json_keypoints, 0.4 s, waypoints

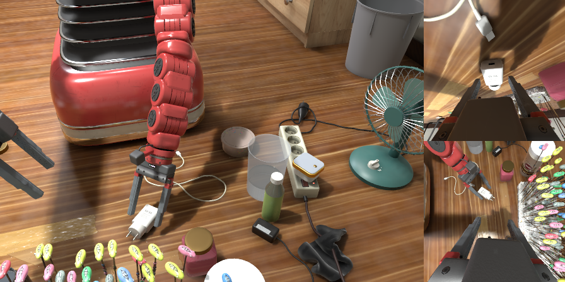R 591 -187 246, 6 43 -90, 98 -19 -2, 62. L 561 -20 36, 42 -37 -83, 67 74 0, 65. Camera 1100 -4 713, -73 20 -65, 26 96 0
{"right": {"points": [583.6, -238.7, 354.1, 551.0, -179.5, 246.8, 631.3, -195.5, 244.9]}, "left": {"points": [510.8, 24.7, 135.3, 589.6, 11.2, 36.3, 532.9, -51.8, 36.0]}}

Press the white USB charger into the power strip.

{"right": {"points": [583.2, -238.7, 354.3, 550.9, -179.3, 247.0, 631.1, -195.6, 245.1]}, "left": {"points": [510.5, 25.4, 117.2, 575.8, -2.8, 18.0, 546.0, -36.1, 17.9]}}
